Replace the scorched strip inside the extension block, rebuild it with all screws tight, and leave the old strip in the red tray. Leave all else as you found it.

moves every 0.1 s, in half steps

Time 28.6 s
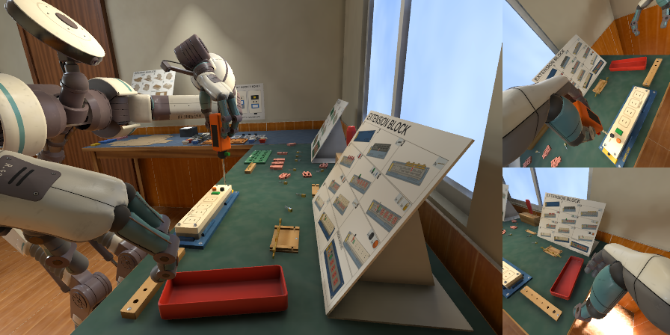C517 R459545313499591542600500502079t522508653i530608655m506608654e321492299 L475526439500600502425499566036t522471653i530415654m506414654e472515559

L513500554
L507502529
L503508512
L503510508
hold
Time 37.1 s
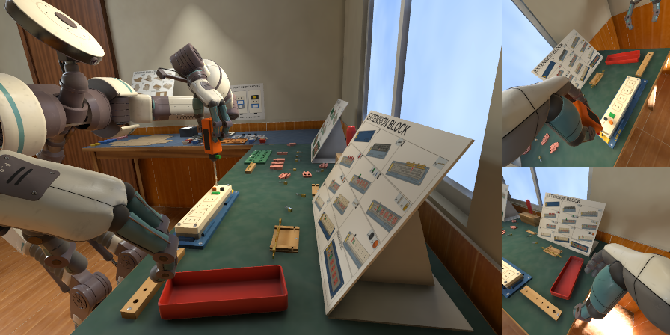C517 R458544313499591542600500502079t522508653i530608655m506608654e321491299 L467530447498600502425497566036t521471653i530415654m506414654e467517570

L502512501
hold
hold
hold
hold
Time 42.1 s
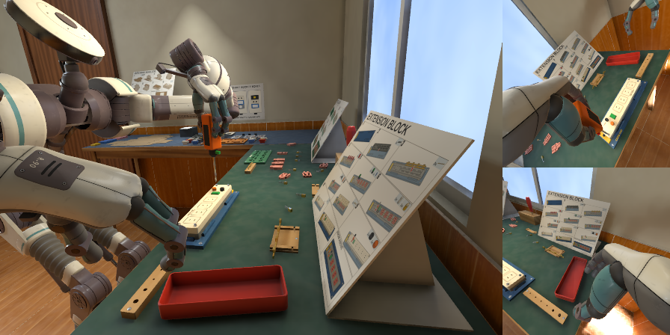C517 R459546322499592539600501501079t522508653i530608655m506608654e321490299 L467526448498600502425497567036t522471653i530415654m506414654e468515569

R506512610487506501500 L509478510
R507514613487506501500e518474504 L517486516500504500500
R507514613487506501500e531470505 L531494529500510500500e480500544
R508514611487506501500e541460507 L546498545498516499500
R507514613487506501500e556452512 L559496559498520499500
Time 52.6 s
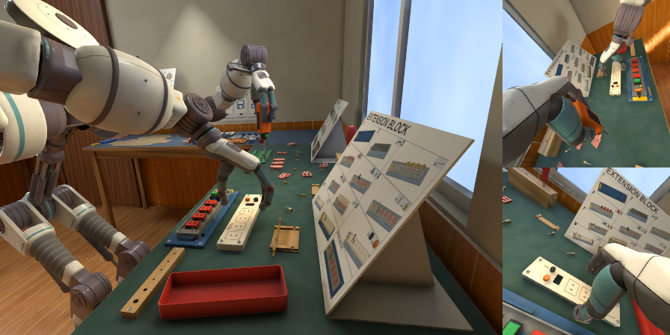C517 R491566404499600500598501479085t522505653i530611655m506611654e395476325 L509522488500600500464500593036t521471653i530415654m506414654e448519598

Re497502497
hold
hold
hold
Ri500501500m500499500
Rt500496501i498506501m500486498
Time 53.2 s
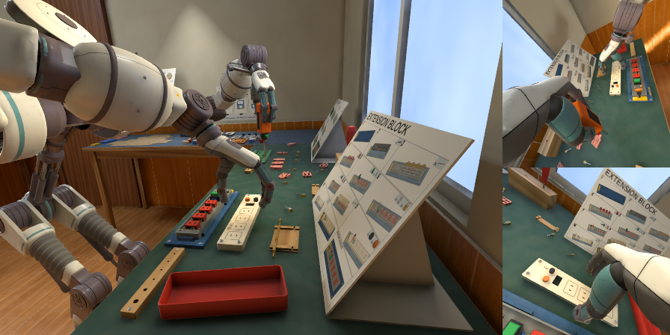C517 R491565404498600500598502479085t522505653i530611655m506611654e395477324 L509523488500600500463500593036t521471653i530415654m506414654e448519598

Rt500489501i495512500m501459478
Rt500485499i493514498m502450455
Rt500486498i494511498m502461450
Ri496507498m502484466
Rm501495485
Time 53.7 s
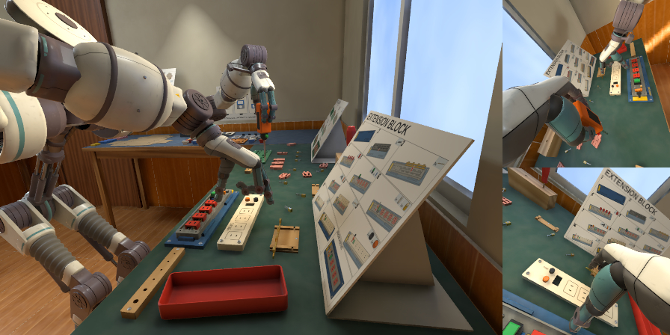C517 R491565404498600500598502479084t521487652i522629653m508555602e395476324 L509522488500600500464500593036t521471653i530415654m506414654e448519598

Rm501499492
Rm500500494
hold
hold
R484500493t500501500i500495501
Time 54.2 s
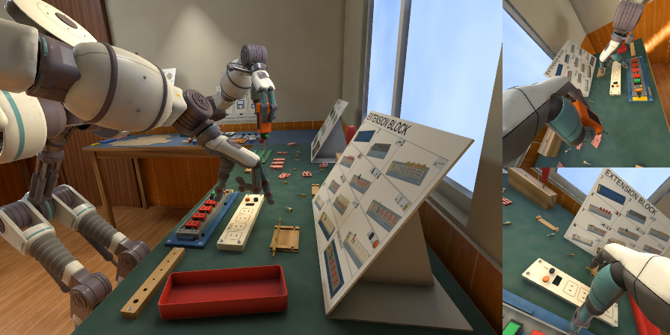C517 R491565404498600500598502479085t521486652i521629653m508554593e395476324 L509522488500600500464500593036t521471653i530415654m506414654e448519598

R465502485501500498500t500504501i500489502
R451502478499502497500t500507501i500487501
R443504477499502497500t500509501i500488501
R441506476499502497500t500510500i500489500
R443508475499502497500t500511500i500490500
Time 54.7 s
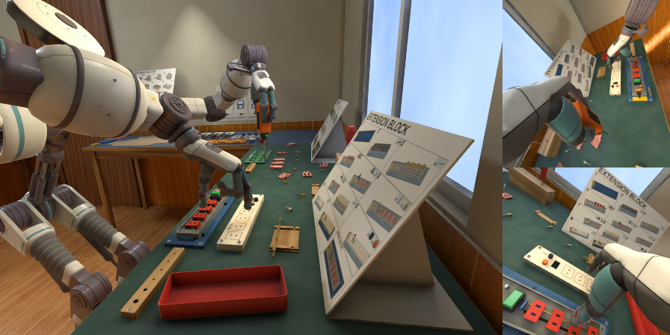C517 R479566399501600500598499478066t522497653i521612655m508554593e384477317 L509522488500600500464500593036t521471653i530415654m506414654e448519598

R444508473t500511500i500489495e448516468
R444512473501502498500t500511500i501490489
R445514471499502497500t500510499i502490485
R447514472499502497500t501510492i503491485
R454514475t502511484i502496492
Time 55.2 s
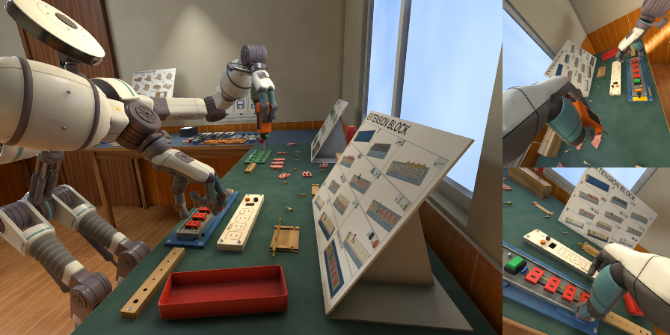C517 R464569391504600499597496476040t522514651i524593639m508554593e370482309 L509522488500600500464500593036t521471653i530415654m506414654e448519598

R463512479498500499500t502510482i501496496
R479508488498500499500t501508487
hold
R500500500t500503498i500499500 L500498500
R500500500t500502500
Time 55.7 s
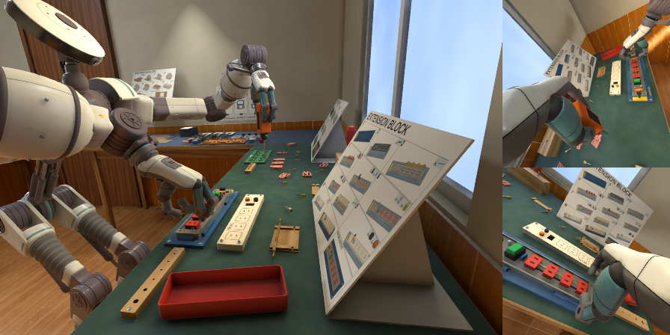C517 R459571388505600499597495476026t524526633i525590635m508554593e364484306 L509522488500600500463500593036t521471653i530415654m506414654e448519598

Rt500499502i500498500
Rt500501500i500499500
hold
Ri500501500
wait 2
R500508500
R503518499
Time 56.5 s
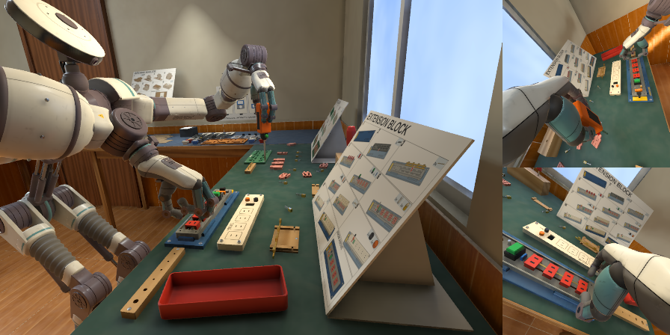C517 R459572388505600499597495476024t524527633i525589635m508554593e365484306 L509522488500600500464500593036t521471653i530415654m506414654e448519598

R503522499
R500520500
R498512499
hold
R500500500
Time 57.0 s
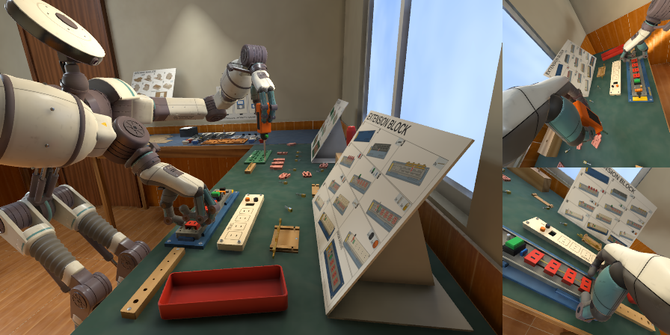C517 R460576388505600499597495476024t524527633i525589635m508554593e366485306 L509522488500600500464500593036t521471653i530415654m506414654e448519598

hold
Rt500501500i500498500
Rt500505500i500495500
hold
Ri501495500
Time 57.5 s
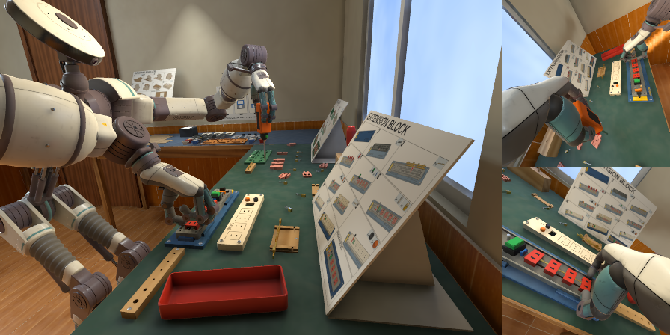C517 R460576388505600499597495476018t524531633i525585635m508554593e366485307 L509522488500600500464500593036t521471653i530415654m506414654e448519598

Rt500502500i501495500
Ri501495500
Rt500502500i500495500
Rt500503500i500495500
Rt500504500i500501500
Rt500500499i500499499
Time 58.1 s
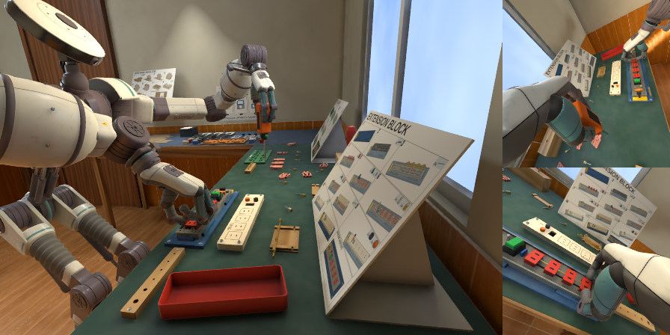C517 R460576388505600499597495476012t524534634i526579636m508554593e366485307 L509522488500600500463500593036t521471653i530415654m506414654e448519598

Rt500502498i501496498m500500498 Lt504469491m500511496
Rt500501499m500500496
Rt500502500
R500492500t500503499i500495498m500500496
R500482500t501504499i501494498m500500496
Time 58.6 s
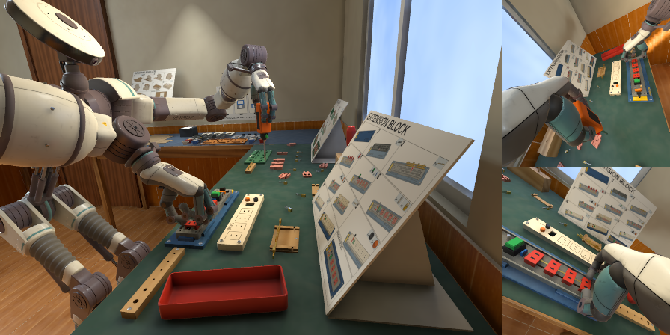C517 R460575388505600499597495476012t524535633i526579635m508554589e366485307 L509522488500600500463500593036t522471653i530415654m506415654e448519598

R500474500t500505498i501493498m500500496e489498495
R501474498t500506498m500500496e492498499
R503482497t500507497i501492497m500500496e496494500
R508490497m500500496e501492503
R518494493
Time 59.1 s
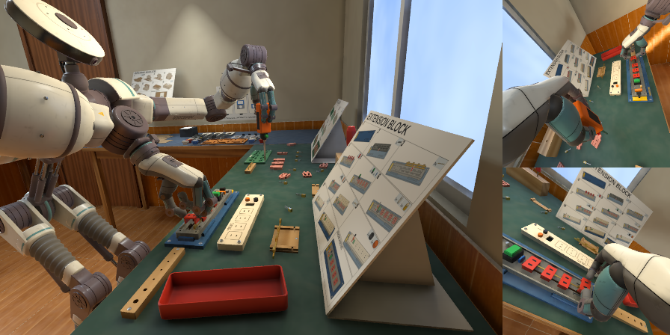C517 R461570388505600498597495476012t524534634i526579636m508555582e364484306 L509523488500600500464500593036t522471653i530415654m506415654e448519598

R533496486m500501497
R556500477
R578500467
R583500465
R576500468501500498500e526502510
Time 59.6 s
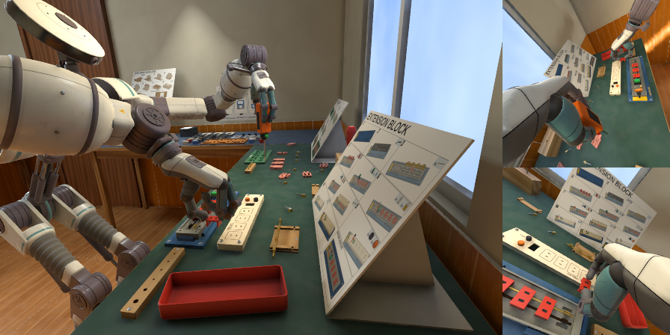C517 R477570381504600499597496476012t524534634i526579636m508556579e371481309 L509522488500600500463500593036t522471653i530415654m506415654e448519598

R553500475e519510506
R531502485
R514508493 Lt502469491
R508516497
R503522499
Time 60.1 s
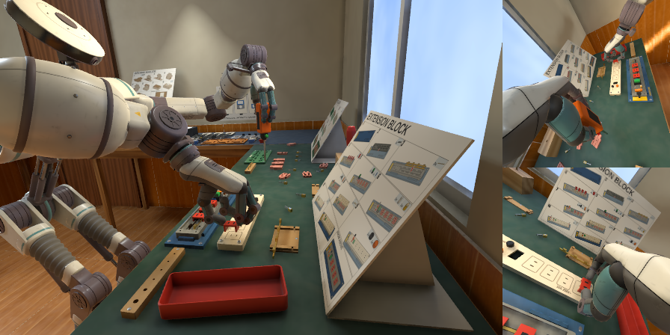C517 R485571378505600499597495476012t524534634i526579636m508556579e374483310 L509522488500600500464500593036t522471653i530415654m506414654e448519598

R500522500
R500514500
R500506500
hold
hold
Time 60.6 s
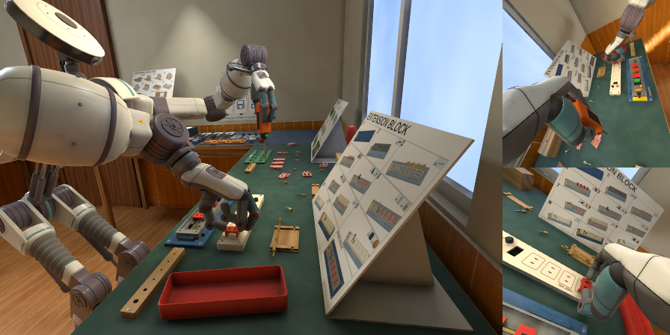C517 R485575378505600499597495476012t524535634i526579636m508556579e375484310 L509522488500600500464500593036t522471653i530415654m506414654e448519598

Rt501504499i501496499
R500498500t500499500i500499500
Ri500501500
Rt500499500
R497490501t500499500i500502500
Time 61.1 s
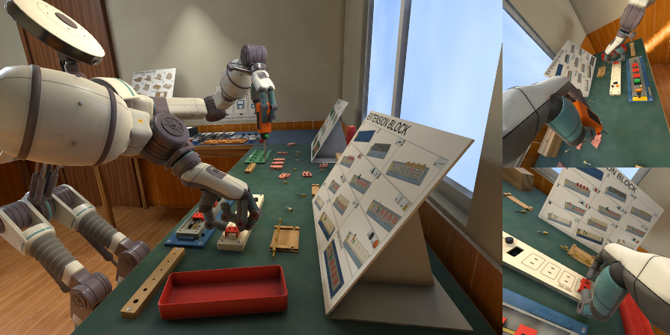C517 R485574378505600499597495476014t524533634i526580636m508556579e375484310 L509522488500600500463500593036t522471653i530415654m506414654e448519598

R497482503t500496500i499506500m500499506
R493480506t500493500i499509499m500498509
R486486511m500498509
R478492519t500497500m500500507
R467496529m500501505
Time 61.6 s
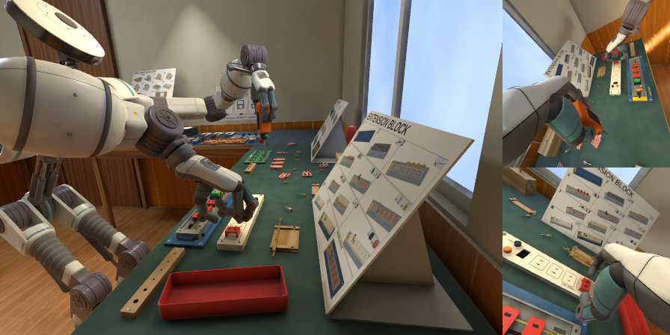C517 R482571381505600499597494476024t524527634i525589635m508554590e374482310 L509522488500600500464500593036t522471653i530415654m506414654e448519598

R449500545t500501500
R435502558e500500500
R431502561m500500501e505506502
R437502557
R455502541
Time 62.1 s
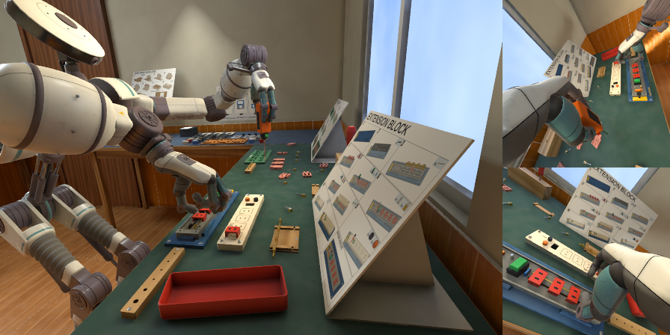C517 R465571395506600499597494476024t524527634i525589635m508554593e374482310 L509522488500600500464500593036t522471653i530415654m506414654e448519598

R471504526
R482508516
R489512510
R496520505
R499522502
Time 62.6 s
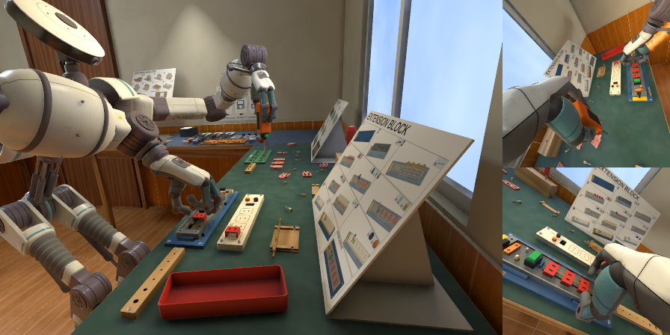C517 R462574399505600499597494476024t524527634i525589635m508554593e376483311 L509522488500600500463500593036t522471653i530415654m506414654e448519598

R500516500
hold
hold
hold
Rt500504499i500497500
Rt500505500i500495501
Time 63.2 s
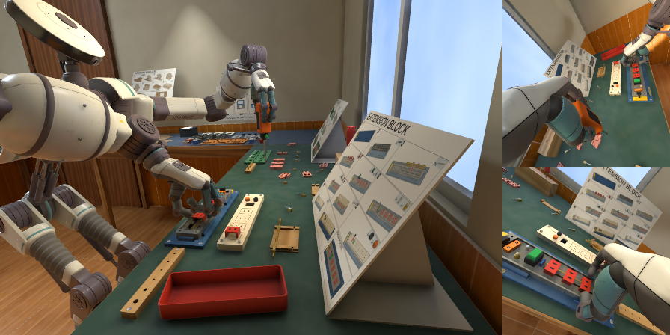C517 R462576399505600499597495476021t524529633i525587635m508554593e377484311 L509522488500600500464500593036t522471653i530415654m506414654e448519598

Ri500495500
Rt500503500i501495500
Ri501495500
Rt500502500i501495500
Rt500502500i500495500
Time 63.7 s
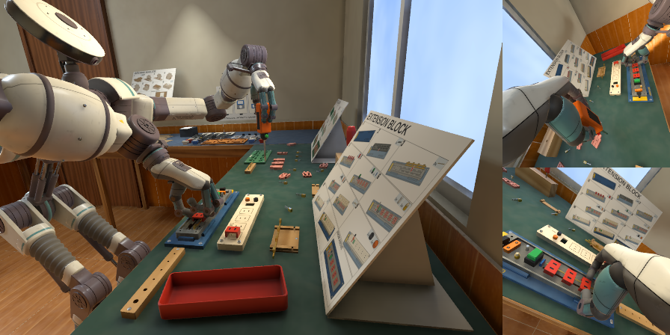C517 R462576399505600499597495476012t524534633i526579636m508554593e377484311 L509522488500600500463500593036t522471653i530415654m506414654e448519598

Rt500503500i500495500
Rt500500499i500499499
Rt500502499i501497498m500500498
R498496499m500500496
R498486499t500503499i501495499
R500478500t500504499m500500496
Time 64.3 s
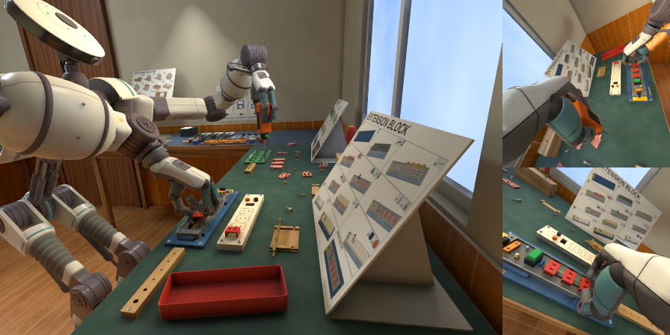C517 R462574398505600499597495476012t524534634i526579635m508554589e376483311 L509523488500600500464500593036t522471653i530415654m506414654e448519598

R500474500i500494498m500500496
R503476499t500506498m500500496
R506484496i501493497m500500496
R514492493t500507497m500500496
R526496490e505504502 Lt501469491
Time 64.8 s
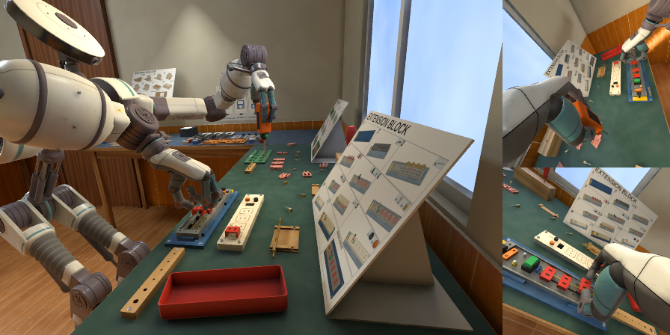C517 R463570398505600499597495476012t524534634i526578636m508555583e375480311 L509522488500600500464500593036t522471653i530415654m506414654e448519598

R546498481t501508497i502492497m500501497e511508505
R569500472
R583500465
R581502466m500501498
R562502473
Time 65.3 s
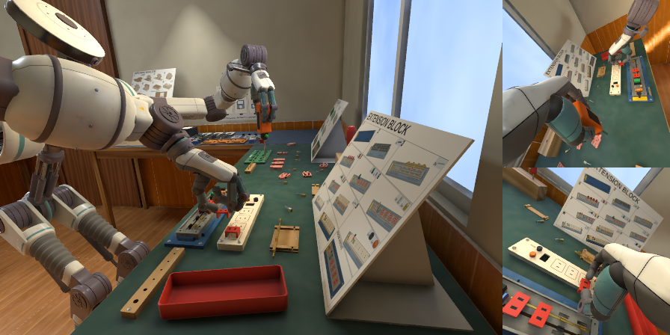C517 R481570391504600499597495476012t524534634i527578636m508556580e380480314 L509522488500600500463500593036t521471653i530415654m506414654e448519598

R540502483
R522504490
R511512496
R505518498e505520498
R501524498e505524498
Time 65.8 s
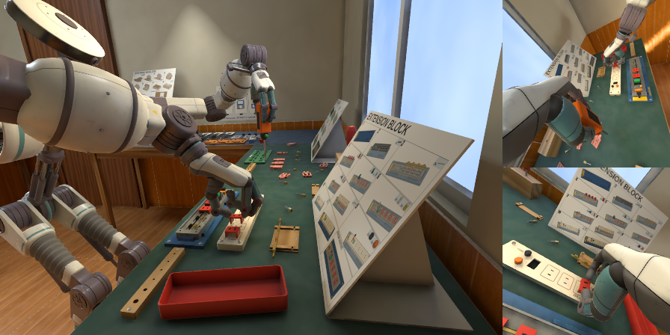C517 R488572388505600499597495476012t524534634i527578636m508556579e383482315 L509522488500600500464500593036t521471653i530415654m506414654e448519598

R498522499e504512500
Re499504497
hold
hold
hold
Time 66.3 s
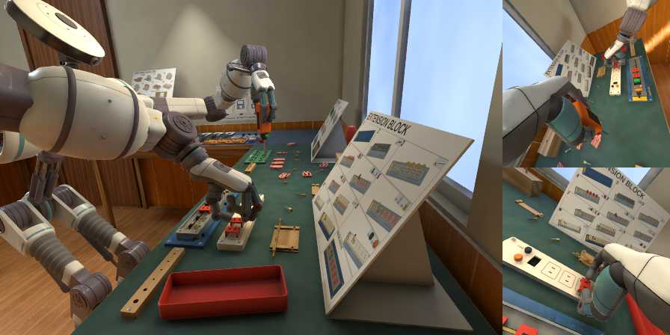C517 R487575388505600499597495476012t524535634i527578636m508556579e383484315 L509522488500600500463500593036t521471653i530415654m506414654e448519598

Rt501504499i500496498
R500500500t500500501i500499500
Rt500499500i500501500
R500498500
R500492500t500498500i500502500
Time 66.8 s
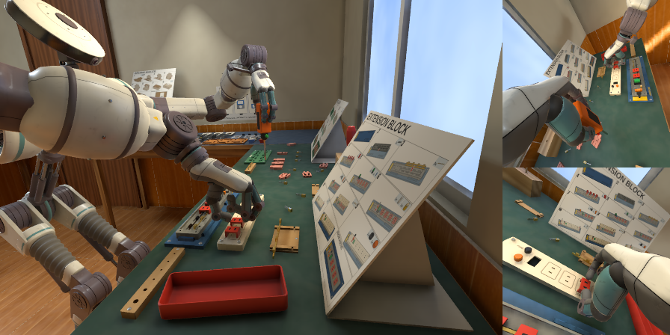C517 R488574388505600499597495476014t524534634i527579636m508556579e384484315 L509523488500600500463500593036t521471653i530415654m506414654e448519598

R499482502t500498500i500503500m500499502
R493480506t500495500i499507499m500499507
R487484510t500492500i498509499
R478492519t500494500m500500507
R467496529t500498500m500500507
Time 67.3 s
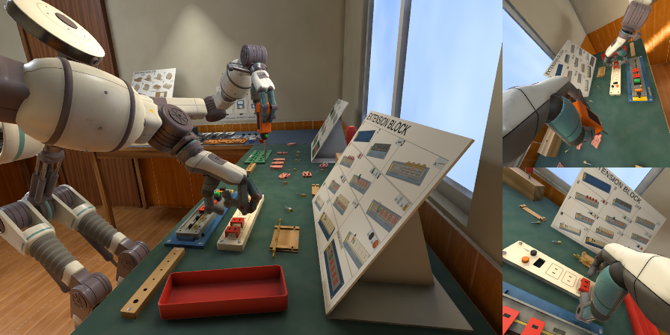C517 R484571391505600499597495476026t524526634i525589636m508555587e383481315 L509522488500600500464500593036t521471653i530415654m506414654e448519598

R449500545m500499506
R435500557m500499504 Lt503469491
R431500561m500500502e512500508
R437500557e516500509
R453504542m500500501e516502509
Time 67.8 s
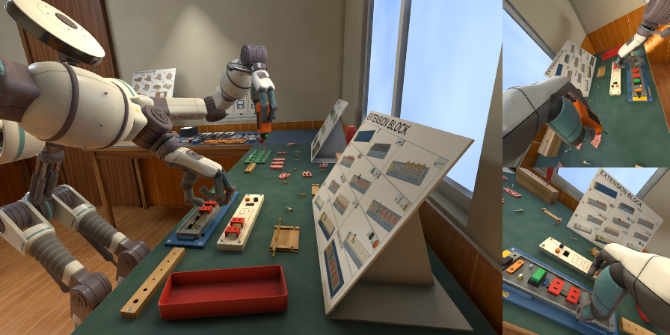C517 R468571405506600499597494476025t524527634i525589636m508555592e384481316 L509522488500600500463500593036t521471653i530415654m506414654e448519598

R470504528
R482510516
R490514509
R496520505
R499522502
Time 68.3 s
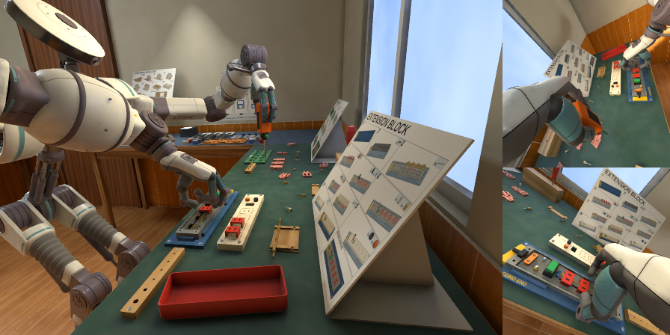C517 R464574409505600499597494476025t524527634i525589636m508554593e387482317 L509522488500600500464500593036t521471653i530415654m506414654e448519598

R500514500
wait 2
Rt500502500i500498500
Rt500506500i500495500
hold
Ri501495500
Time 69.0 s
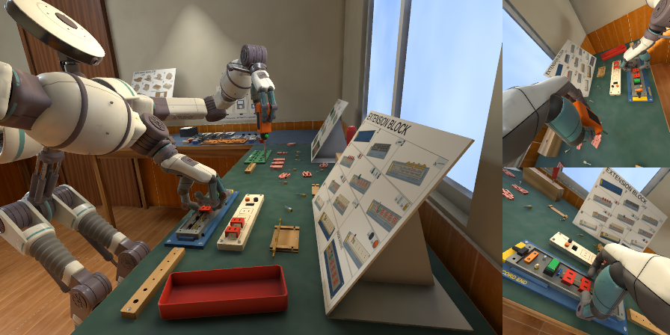C517 R464576409505600499597495476018t524531634i525585636m508554593e388483317 L509522488500600500464500593036t521471653i530415654m506414654e448519598

Ri501495500
Ri501495500
Rt500502500i500495500
Rt500503500i500495500
Rt500504500i500495500
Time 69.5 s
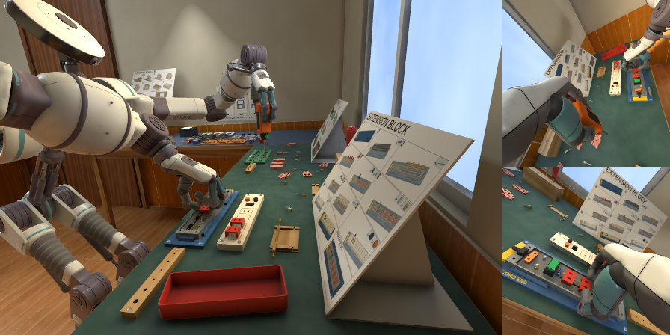C517 R464575409505600499597495476012t524534634i526579636m508554593e388483317 L509522488500600500463500593036t521471653i530415654m506414654e448519598

Rt500500499i500498499
Rt501502498i501496498m500500497
Rm500499496
Rt501505498i501495498
R500492500t500505498i501494497m500500496
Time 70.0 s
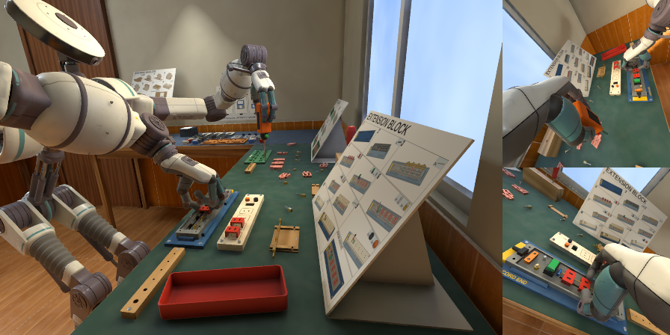C517 R464575409505600499597495476011t525534634i526578636m508554589e388483317 L509522488500600500464500593036t521471653i530415654m506414654e448519598

R500482500i501493497m500500496
R500474500t500506498m500500496
R500474500i501492497m500500496
R503480497t500507497m500500496
R509488495
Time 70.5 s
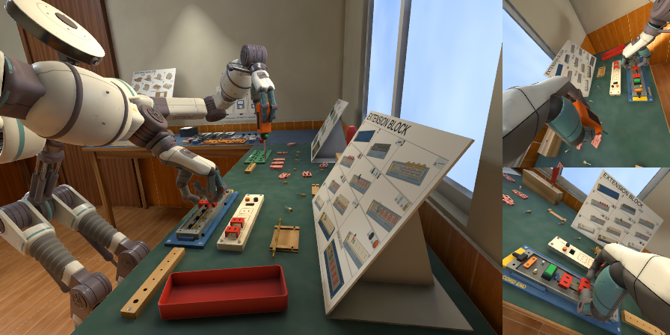C517 R464570409505600499597495476011t524534634i526578636m509554583e386479317 L509522488500600500464500593036t521471653i530415654m506414654e448519598

R519494491m500501497
R532498488
R556500477e507504503
R578500467i501492496m500501498e511506505
R583500465e515508507
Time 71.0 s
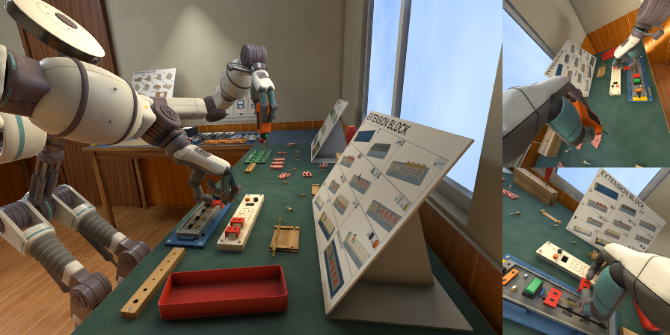C517 R476569404505600499597495476012t524534634i526578636m509555580e388479318 L509522488500600500463500593036t521471653i530415654m506414654e448519598

R576500468
R554502476
R533504486
R516508494 Lt504469491
R508514497
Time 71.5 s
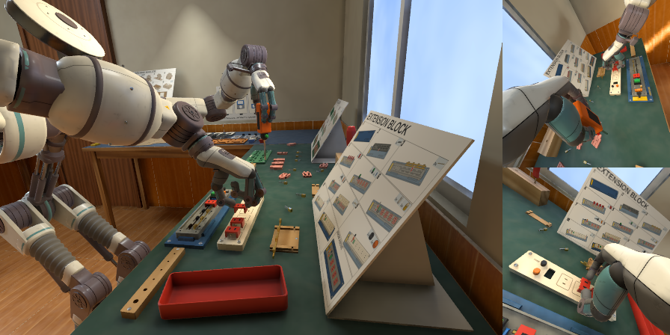C517 R490570398505600499597495476012t524534634i526578636m509556579e391480320 L509522488500600500464500593036t521471653i530415654m506414654e448519598

R503522499
R500524500501500498500
R500516500
hold
hold
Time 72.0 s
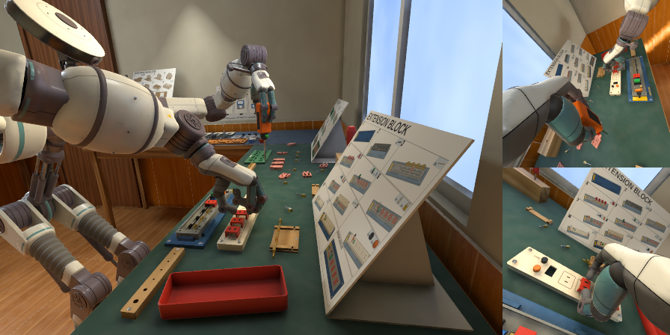C517 R490575398505600500597495476012t524534634i526578636m509556579e392483320 L509522488500600500464500593036t522471653i530415654m506414654e448519598

R498500499
hold
hold
Rt500504498i501496498
R500498500t499500500i500499500
Rt500499500i500501500
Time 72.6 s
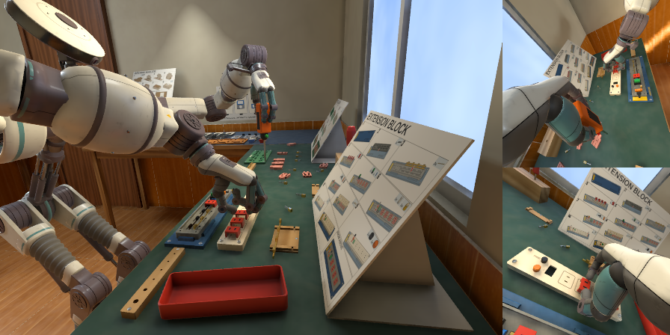C517 R490574398505600499597495476012t524534634i526578636m509556579e392483320 L509522488500600500463500593036t522471653i530415654m506414654e448519598

R500496500
R499490502t501498500i500502500
R497482503t500496500i499506500m500499506
R493482506t500493500i499509499m500498509
R487486510t500493501i499508499m500499510
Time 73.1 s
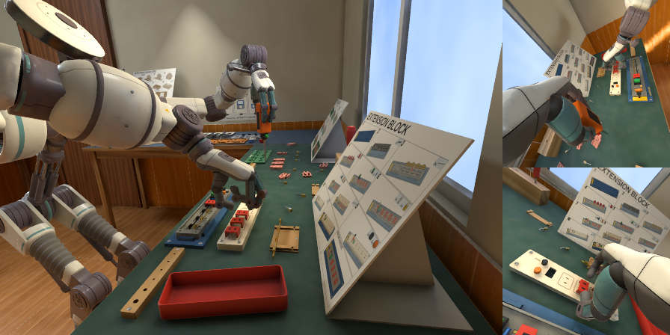C517 R489571399506600499597494476021t524528634i525586636m509554586e391481320 L509522488500600500464500593036t522471653i530415654m506414654e448519598

R478492521t500497499m500500507
R466496531t500500499m500501505e502500501
R448500547e508502506
R435502558t500501500m500500502e516498514
R432500559e518496514
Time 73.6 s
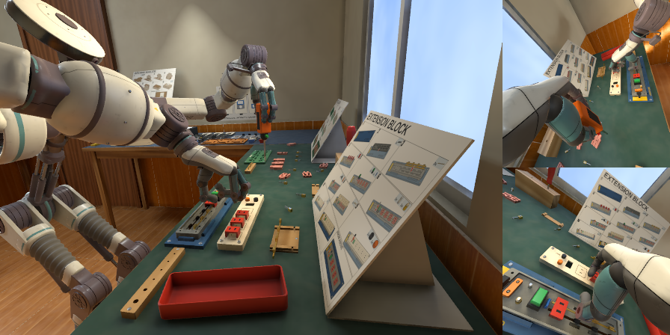C517 R476571410506600499597494476024t524527633i525589635m509554592e392480321 L509522488500600500464500593036t522471653i530415654m506414654e448519598

R436500555499500502500e519494515
R453502542
R470504528
R485510515
R490514509
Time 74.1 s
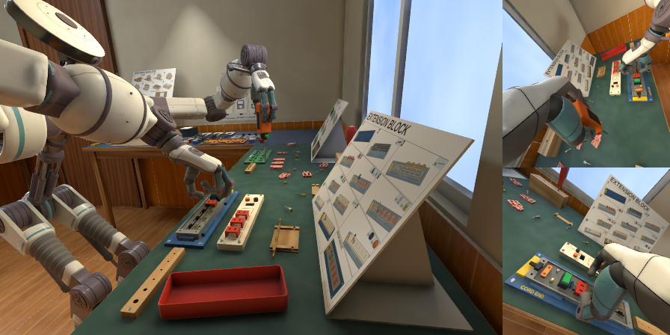C517 R467572419506600499597494476024t524527633i525589635m509554593e396480324 L509522488500600500464500593036t522471653i530415654m506414654e448519598

R494520504e508524501
R497522501e507534499
R500516500e503524497
Re502510501
hold
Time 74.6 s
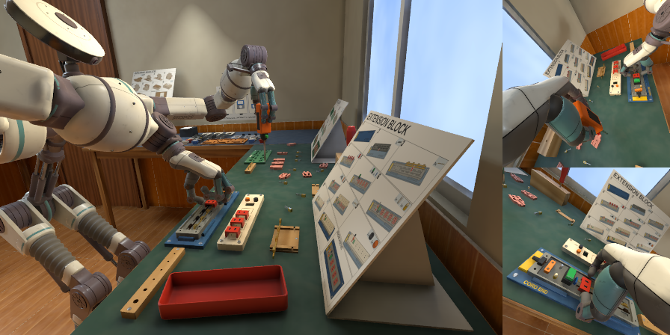C517 R466576419505600499597495476024t524527633i525589635m509554593e398485324 L509523488500600500464500593036t522471653i530415654m506414654e448519598

hold
Rt500502500i500498500
Rt500505500i501495500
Rt500505500
Ri501495500
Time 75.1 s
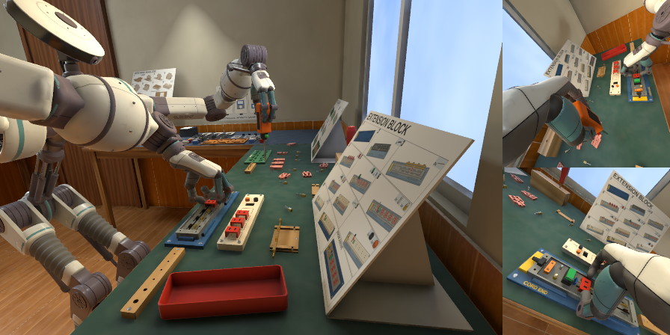C517 R466576419505600499597495476017t524531633i526584635m509554593e398485324 L509523488500600500464500593036t522471653i530415654m506414654e448518598

Rt500502500i500495500
Rt500502500i500495500
Rt500502500i500495500
Rt500503500i501495500
Rt500499500i500499500
Rt500501499i500498499m500500499 Lt502469491m501511496
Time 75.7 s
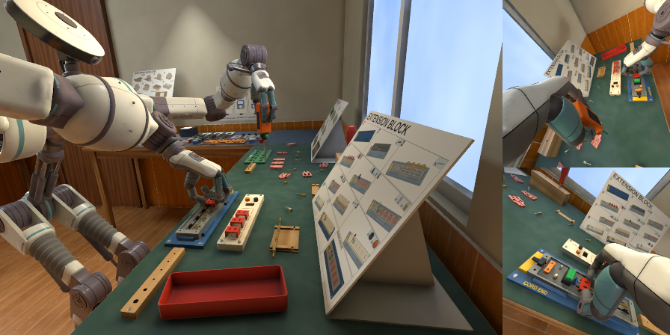C517 R466575419505600499597495476013t524533634i526578636m509554593e398485324 L509522488500600500463500593036t522471653i530415654m506414654e448518598

Rt500503498i500497498m500500497
R500492500t500504498i501496498m500499496
R500482500t500504499i501495498m500500496
R500474500t500504499i501494498m500500496
R501474498t500505498m500500496
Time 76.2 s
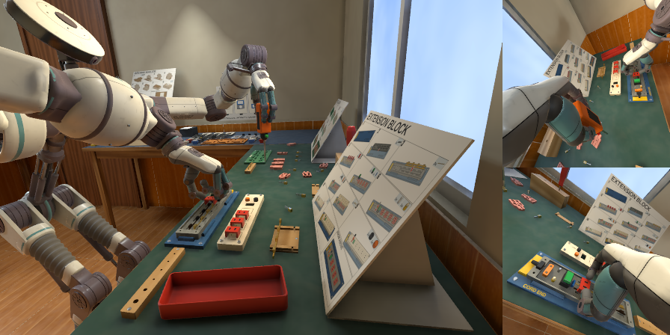C517 R466572419505600499597495476012t524534634i526578636m509554587e397482324 L509522488500600500464500593036t521471653i530415654m506414654e448518598

R503480497i501493497m500500496
R509488495
R518494493t500507497m500500496
R533498486
R556500477e501506498
